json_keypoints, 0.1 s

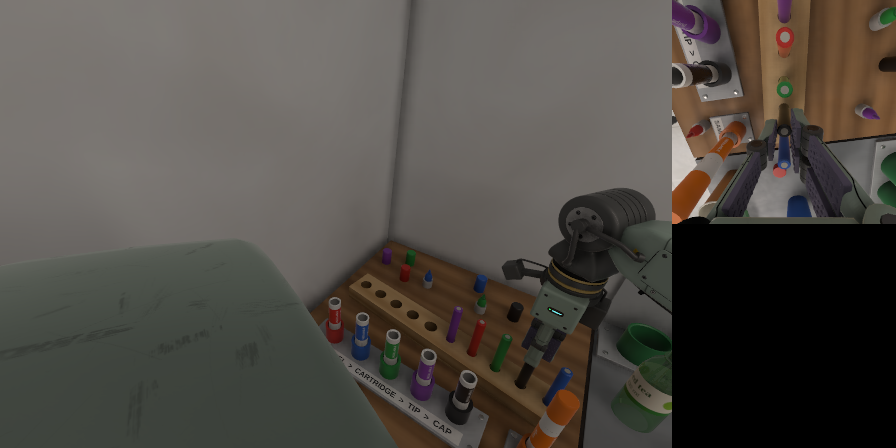R 636 226 922, 1 1 -100, 96 29 1, 15. Base. Camera 198 80 1363, 39 76 -52, 89 -46 0
{"arm": {"points": [635.0, 225.0, 1042.4, 619.0, 220.8, 922.3, 652.3, 230.7, 922.5]}, "base": [0.0, 0.0, 0.000]}

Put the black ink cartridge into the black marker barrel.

{"arm": {"points": [635.2, 225.3, 1042.4, 620.6, 221.5, 922.3, 650.8, 230.5, 922.5]}, "base": [0.0, -0.1, 0.000]}
